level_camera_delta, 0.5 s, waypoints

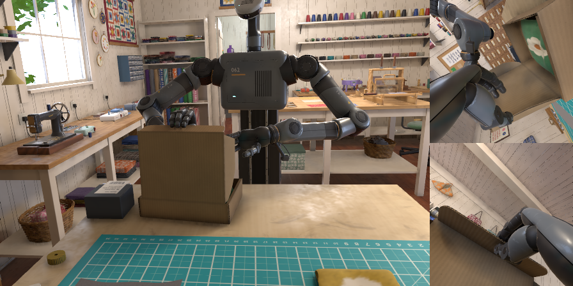R -107 191 979, -18 7 -98, -2 -100 -7, 0, tips 17 39 123, 24 53 125, 6 53 125, -13 54 121. L 58 283 990, -49 13 -86, 87 0 -50, 40, tips 17 -19 124, 26 -75 125, 6 -75 124, -15 -76 121. Base. Camera 470, -1 24 97, 100 4 0

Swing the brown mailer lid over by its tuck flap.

R497512490499500500500t505519491i499485494m500493496r500495498 L499501499500500500501t500500500i500500500m500500500r500499500 B500500500
